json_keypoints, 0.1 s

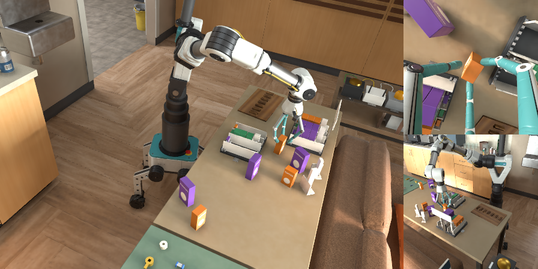R 520 -420 878, 1 0 -100, -86 51 0, 44, tips 0 -25 198, 27 13 199, -27 13 199. Base. Camera 176 -1575 1781, -1 78 -63, 99 8 8
{"arm": {"points": [519.2, -419.9, 998.0, 547.4, -435.7, 878.1, 492.4, -403.4, 877.8], "thumb": [0.0, -24.9, 198.3], "index": [27.0, 13.1, 199.3], "middle": [-26.9, 13.2, 199.4]}, "base": [0.0, 0.0, 0.000]}

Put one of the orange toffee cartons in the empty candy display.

{"arm": {"points": [519.3, -420.0, 997.6, 537.9, -430.2, 877.7, 502.2, -409.2, 877.6], "thumb": [0.0, -12.9, 194.3], "index": [6.0, 3.2, 192.3], "middle": [-5.9, 3.3, 192.4]}, "base": [-0.1, -0.2, 0.000]}
